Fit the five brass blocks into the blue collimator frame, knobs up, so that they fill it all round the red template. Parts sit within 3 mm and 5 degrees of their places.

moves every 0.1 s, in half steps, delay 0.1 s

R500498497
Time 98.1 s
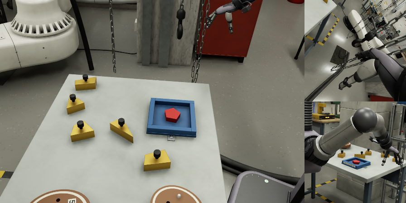C539 R575618515500600500411500546081t513490603i518589604m503590605r489590602e665551527

R509498484
R521498465
R535500448
R541500438
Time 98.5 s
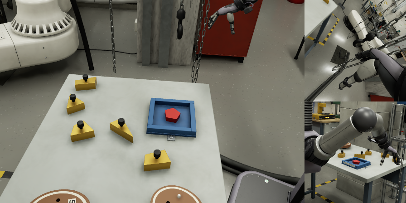C539 R577618512500600500411500546081t513490603i518589604m503590605r489590602e665551527

R535500448
hold
R507498487
R501498496
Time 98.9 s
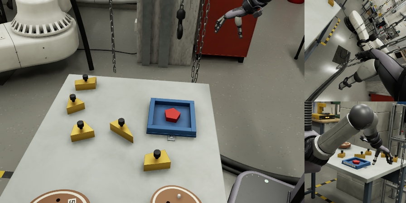C539 R582618504500600500411500546081t513490603i518589604m503590605r489590602e667549525

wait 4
R498498496
hold
hold
hold
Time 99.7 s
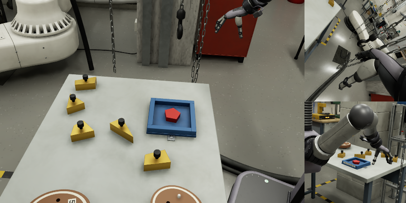C539 R582618504500600500411500546081t513490603i518589604m503590605r489590602e667548525

hold
B501502504
B505506513
B511512526
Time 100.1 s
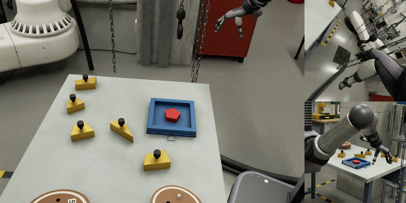C539 R581618503500600500411500545081t513490603i518589604m503590605r489590602e667548524

B516518538
B519523549
B523528559
B526532567
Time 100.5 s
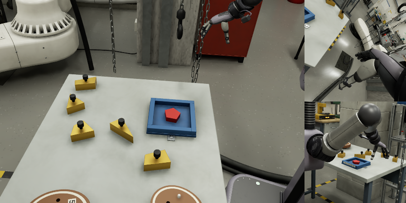C539 R562618487500600500406500533081t513490603i518589604m503590605r489590602e648548520

B527535572
B528536575
B528536576
B528535574
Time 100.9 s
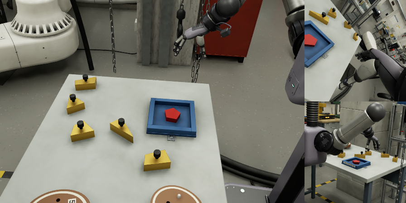C539 R535618454500600500401500512081t513490603i518589604m503590605r489590602e612548505

B526534570
B524531564
B521526555
B517521545
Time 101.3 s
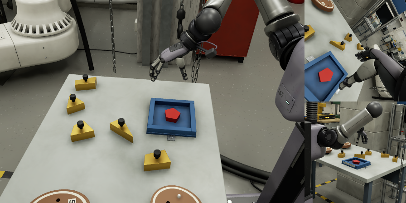C539 R516618417500600500400500491081t513490603i518589604m503590605r489590602e580548483

B513515534
B508510522
hold
hold
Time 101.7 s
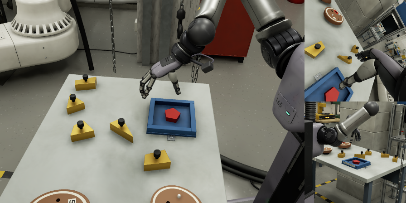C539 R511618400500600500402500482081t513490603i518589604m503590605r489590602e567548469

hold
hold
hold
hold
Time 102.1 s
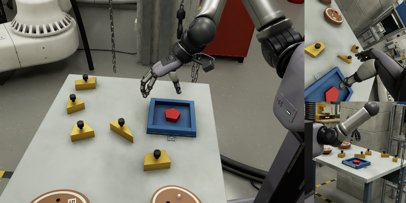C539 R511618402500600500402500483081t513490603i518589604m503590605r489590602e567548469

hold
hold
hold
Rr500499500
Ri501500500m501500500r500483501
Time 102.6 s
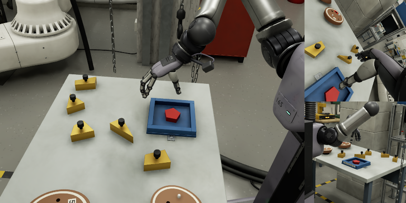C539 R511618401500600500402500483081t513490603i518589604m503590605r489590602e567548469

Ri502500500r501456489
Rm502500500r502447464
Rr502463455
Rr501486465
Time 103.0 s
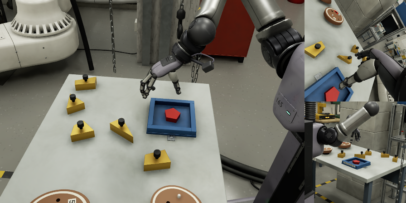C539 R511618401500600500402500483081t513490603i519589604m504590605r490548592e567548469

hold
Rr500500495
R497500497t500504501i500494501m500496500
R483502495500494500500t500512501i500485501m500488500
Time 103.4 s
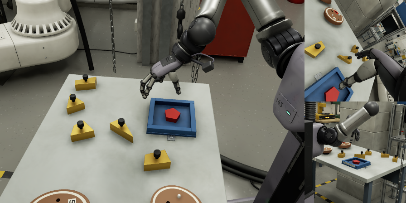C539 R511618401500600500402500483081t513489603i520589604m505590605r491534557e567548469

R462506494500488500500t500511501m500488500r500500499
R430512493500478500500t500513500i500489500m500488500
R401516493500468500500t500510500i500496500m500490500
R378520491500460500500t500505500i500496500m500495500e438544481
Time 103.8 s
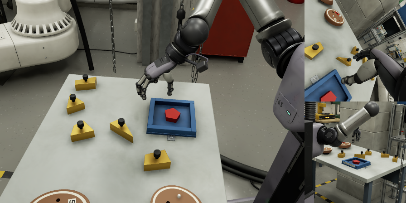C539 R505619401500600500403500477062t513501605i520574605m505577605r491534556e564550468

R368522490501456501500i501500500m500499500e430556476
R364526488500454503500t500508500i500496500m500498500r500500499e424568470
R362530490500454503500t500502500i500499500r501500500e421582465
R365536490499454501500t500509500i500495500m500495500r500500499
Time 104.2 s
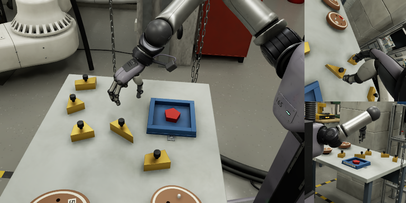C539 R484623400501600501411501454051t513508605i520571605m505572605r491534555e552558464

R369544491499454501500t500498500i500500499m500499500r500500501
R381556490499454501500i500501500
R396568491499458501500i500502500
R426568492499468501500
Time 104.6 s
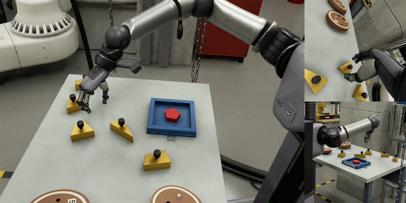C539 R461630399501600501427501432046t513511605i520569605m505569605r492534555e539574455

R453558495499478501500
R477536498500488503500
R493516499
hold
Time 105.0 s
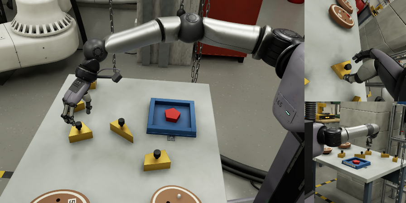C539 R451640398501600500438500422048t513509605i520570605m505570605r492534556e532588443

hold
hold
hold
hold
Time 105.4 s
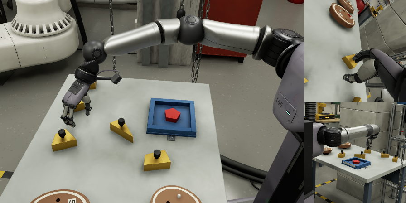C539 R451641398500600500439500421048t513509605i520570605m505570605r492534556e532588442

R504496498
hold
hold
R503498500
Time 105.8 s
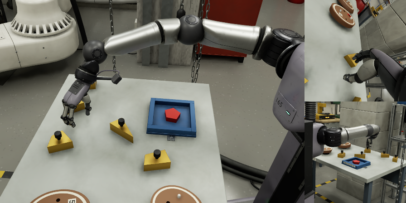C539 R451641398500600500439500421048t513509605i520570605m505570605r492534556e532588443

hold
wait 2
R503482500500502500500
R502468507500506500500
R498458531500518500500
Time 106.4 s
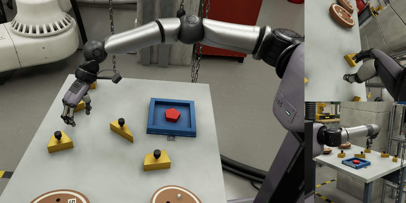C539 R451639398500600500438500422048t513509605i520570605m505570605r492534556e533587443

R495460558500528500500
R492470585500538500500
R490484599500542500500e521482557
R489494607500544500500
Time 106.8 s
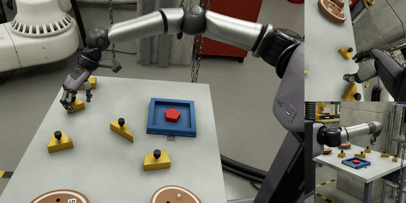C539 R449634408500600500426500433048t513509605i520570605m505570605r492534556e534583449

R487496608500544500500
R487496608500544500500
R487496608501544501500
R487498608501546501500
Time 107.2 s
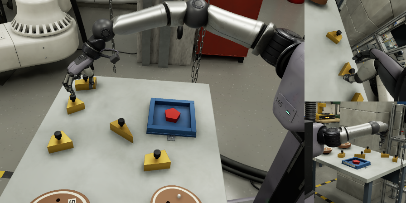C539 R447634427500600500411500454048t513509605i520570605m505570605r492534556e538581457

R489498609501546501500
R487500608500546500500
R487502608500544500500e508510515
R488512601500542500500
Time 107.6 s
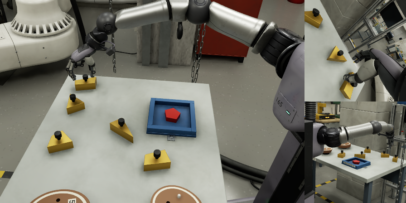C539 R445634446500600500402500480048t513509605i520570605m505570605r492534556e540579461

R491524590500538500500
R494532563501530501500
R497536535501520501500
R501526514
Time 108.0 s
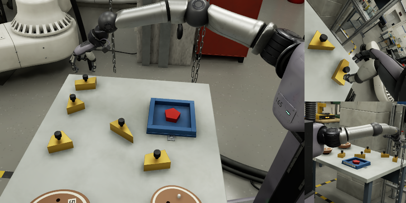C539 R443638460500600500400500500048t513509605i520570605m505570605r492534556e540582462

hold
hold
hold
hold
R500518497t500509500i500492500m500491500
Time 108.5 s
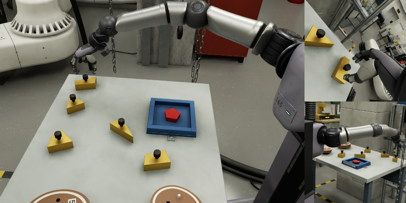C539 R443641461500600500400500503048t513509605i520570605m505570605r492534556e540584462

R497538497t500512500i500488500m500488500
R497544497t500512500i500488500m500488500
R500536497t500511500i500488500m500487500
R500520497500500500500t500511500i500488500m500489500
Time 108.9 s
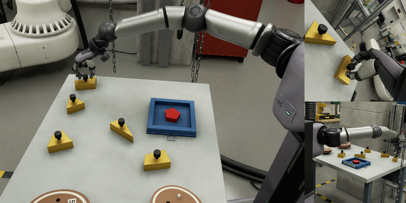C539 R442647461500600500400500503026t513520605i520558605m505558605r492534556e539586461

R503508497t500509500i500494500m500494500
Rt500505500i500495500m500496500
Rt501506497i499497498m500497498r500500499
R501496499t502512495i498493497m500493496r500500497
Rt502516493i498491496m499491495
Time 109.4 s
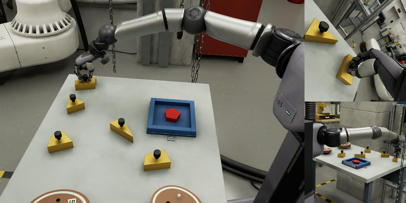C539 R442648461500600500400500503011t512527605i520551606m505551606r492534556e539588461

Rt502516494
R503492497t502516494i499491497r500500498
Rm500494497r500500498
Rr500500498
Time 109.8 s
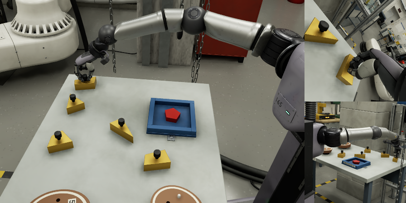C539 R442649461500600500400500503008t512529604i520550605m505548604r492534553e539588461

hold
Rr500500498
Ri499495498r500498498
hold
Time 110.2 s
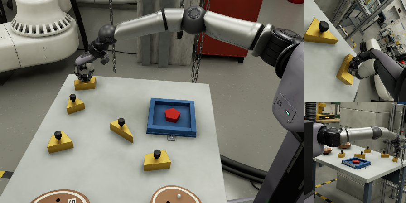C539 R442649461500600500400500503008t513529604i520550605m505548604r492534550e539588461

hold
Rm500494498
Ri498493498
Ri499495499
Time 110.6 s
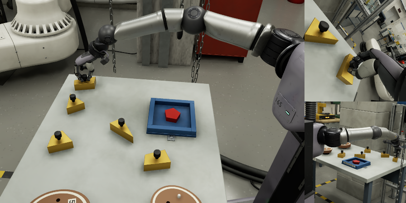C539 R442649461500600500400500503007t513530603i520551605m505548605r492532549e539588461

hold
hold
hold
Rm500496498
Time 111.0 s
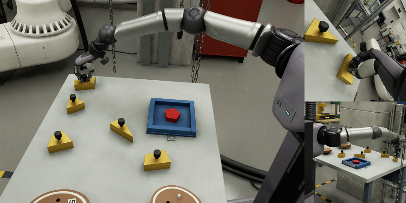C539 R442649461500600500400500503008t513530603i521551605m505548605r492532549e539588461

Ri499497499
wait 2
R504476498500504500500
R506456497500512500500
R519430488500530500500
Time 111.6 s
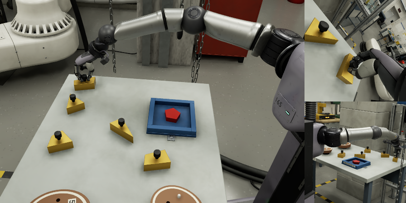C539 R442648461500600500400500504008t513530603i521552605m506549605r492532549e539586461

R539416476500548500500e524410509
R568426462500564500500e534392507
R592450454500574500500
R606472448501578501500
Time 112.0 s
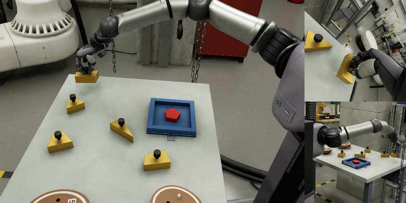C539 R447638458501600500404501526008t513530603i521552605m506549605r492532549e542574462

R611486445501580501500
R612490443501582501500e520430458
R614492445501582501500
R615492443501580501500
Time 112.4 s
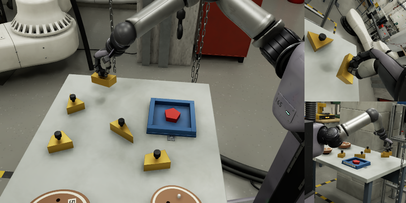C539 R467635447500600499429501571008t513530603i521552605m506549605r492532549e548556455

R614492442500580500500
R614494439501580499500
R614494439501580499500e502478453
R615494438500580500500
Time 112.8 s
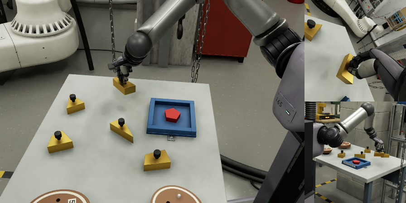C539 R483635439499600500463500593008t513530603i521552605m506549605r492532549e549551449

R615496438500580503500
R610502441500578503500
R601510444503572503500
R578522457501554501500
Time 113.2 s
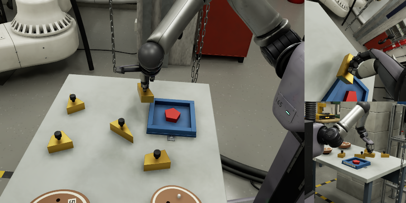C539 R501635429497600500508500600008t513530603i521552605m506549605r492532549e550547441

R553530470501534501500
R529524483500518503500
hold
hold
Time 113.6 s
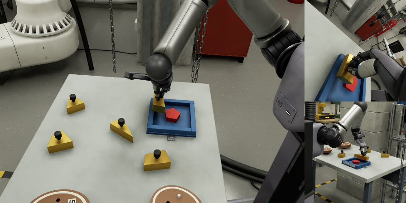C539 R511640424495600502533499594008t513530603i521552605m506549605r492532549e549548436

hold
hold
hold
R504494496498496493500
R505494494498494490500
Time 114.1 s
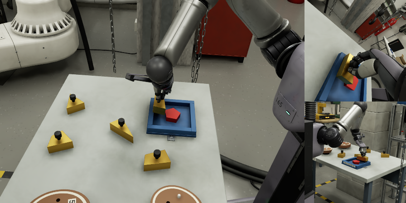C539 R512640424496600502534499594008t513530603i521552605m506549605r492532549e549548436

R505502494498494490500
R504512496
R503520497
R501522499
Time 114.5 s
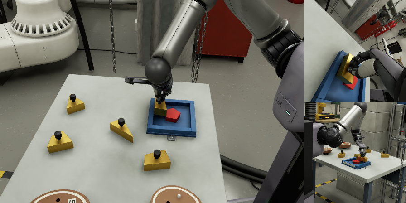C539 R512642423501600501531499595008t513530603i521552605m506549605r492532549e548549436

R503520500
R503516500
hold
hold
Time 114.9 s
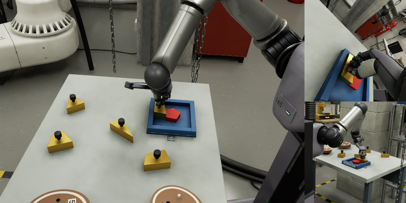C539 R512647423501600501531499595008t513530603i521552605m506549605r492532549e546551435

hold
hold
R500502497500502500500t501511496i499497499m500496498
R500502494500506500500t500504499i500499500m500499500
Rt500499500i500501500m500501500
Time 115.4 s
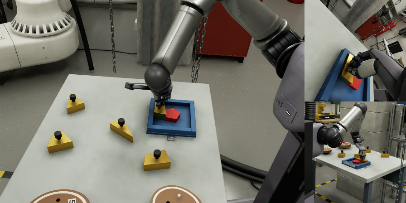C539 R512647423501600501532499595008t513530603i521552605m506549605r492532549e546551434

Rt500498500i500502500m500502500
Rt500496500i500504500m500503500
R500498497t500495500i500505500m500505500
R501484499t500485501i500514500m500516500r500501503
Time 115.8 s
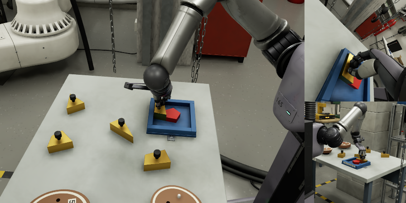C539 R512647423500600501534499594012t513528603i521554605m505552605r492532549e545552434

R500464497t500477501i501521500m500520500r500501504
R490438490t500483501i499515500m500521499e519478509
R474424478t500492500i499505500m500508500r500501504e516482501
R445436457i499498500m500501500e495504476
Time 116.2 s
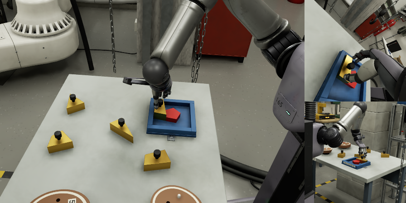C539 R511640422500600501534499594052t513508605i521573605m505573605r492533553e547550435

R420460439m500496500e474530449
R402482423m500497500e456558430
R396496420500502500500
R401510422
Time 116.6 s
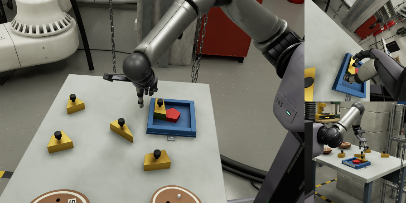C539 R497633412501600501534499594049t513509604i520571605m505571605r492534555e544553428

R411524431
R437536450497500503500
R464540472
R485528489
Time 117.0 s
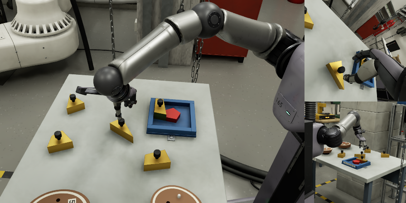C539 R483638402501600501535499594049t513509604i520571605m505570605r492534555e537569415

R497514497
hold
R501500499
hold
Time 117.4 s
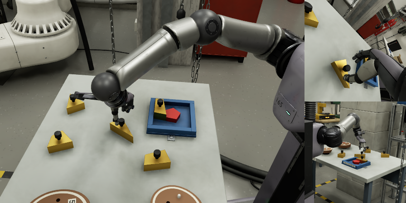C539 R481641401500600500535500594049t513509604i520571605m505570605r492534555e536573413

hold
R500518500t500509500i500491500m500492500
R500536500t500512500i500487500m500488500
R500544500t500512500i500488500m500488500
R501536499t500510500i499488500m500488500
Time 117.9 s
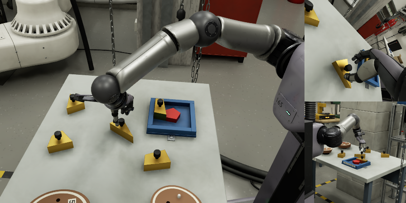C539 R481643401500600500535500594037t513515604i520564605m505564605r492534555e536575412

R501520499t500510500i500488500m500488500
Rt500510500i500495500m500495500
Rt500503500i500495500m500500499
Rt500502499i499497499m500497499
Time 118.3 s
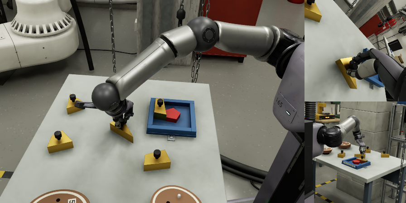C539 R481648401500600500535500594013t513526605i520551606m505552606r492534555e535577412

R501496499t501508497i499494498m500493498r500500498
R501494499t502515494i498491496m499489496
Rt502516494r500500497
Rt502517494i498491497m499491496
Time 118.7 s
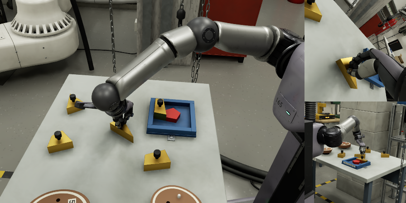C539 R481649401500600500535500594009t513528604i520549605m505549605r492534553e535578412

Rt501515495i498490497m500494498r500500498
Rm500495498r500500498
Ri498489496r500500498
hold
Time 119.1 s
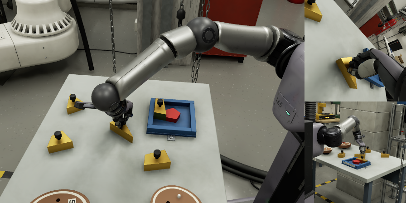C539 R481648401500600500535500594007t513529604i520549605m505547604r492534551e535577412

Ri499492497r500498499
hold
Rm500494497
hold
